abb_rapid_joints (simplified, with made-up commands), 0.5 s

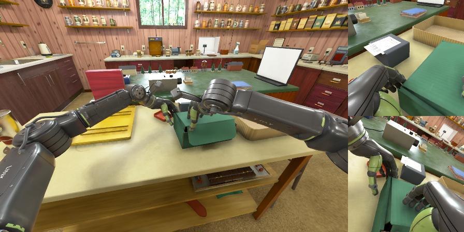R joints 99 22 -80 100 -121 79 -105, 539 20 121, 14 19 -97, 98 11 16, 54, tips 15 13 124, 21 81 125, 4 83 125, -13 82 122, -27 83 109. L joints 89 37 -79 74 99 -53 33, 629 102 74, -12 -56 -82, -98 21 0, 69, tips 15 -5 125, 21 -90 125, 4 -89 125, -12 -90 122, -27 -87 110. Torso joints 241. Base. Head 10 32. Camera 112 16 412, 84 14 -53, 17 -99 0
T_ROB_R: MoveAbsJ [98.9,22.3,-79.8,99.7,-120.8,78.5,-104.5], v10, fine, tool0;
T_ROB_R: g_MoveTo 53.7;
T_ROB_R: Set_thumb [14.5,13.4,124.2];
T_ROB_R: Set_index [21.3,80.9,125.3];
T_ROB_R: Set_middle [4.2,83.2,125.5];
T_ROB_R: Set_ring [-12.7,82.2,121.7];
T_ROB_R: Set_little [-27.4,82.8,109.3];
T_ROB_L: MoveAbsJ [89.3,37.3,-79.1,73.5,98.9,-52.5,32.7], v10, fine, tool0;
T_ROB_L: g_MoveTo 68.9;
T_ROB_L: Set_thumb [14.7,-5.3,124.6];
T_ROB_L: Set_index [20.6,-89.5,125.5];
T_ROB_L: Set_middle [3.8,-88.8,125.1];
T_ROB_L: Set_ring [-12.5,-89.9,122.0];
T_ROB_L: Set_little [-26.6,-87.4,109.6];
Set_torso [240.7];
Set_base [0.0,0.0,0.0];
Set_head [9.6,31.6];

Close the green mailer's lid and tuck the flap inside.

T_ROB_R: MoveAbsJ [97.9,20.8,-79.2,94.7,-112.7,80.5,-108.1], v40, fine, tool0;
T_ROB_R: g_MoveTo 51.1;
T_ROB_R: Set_thumb [15.5,13.1,124.2];
T_ROB_R: Set_index [21.0,81.1,125.1];
T_ROB_R: Set_middle [4.2,79.9,125.3];
T_ROB_R: Set_ring [-12.7,81.9,122.3];
T_ROB_R: Set_little [-27.5,82.7,108.7];
T_ROB_L: MoveAbsJ [89.3,37.3,-79.0,73.4,99.1,-52.6,32.2], v10, fine, tool0;
T_ROB_L: g_MoveTo 68.1;
T_ROB_L: Set_thumb [14.8,-4.4,124.5];
T_ROB_L: Set_index [21.6,-86.4,125.8];
T_ROB_L: Set_middle [3.8,-89.0,125.1];
T_ROB_L: Set_ring [-12.4,-90.1,122.0];
T_ROB_L: Set_little [-27.4,-91.2,108.0];
Set_base [-0.1,-0.2,0.0];
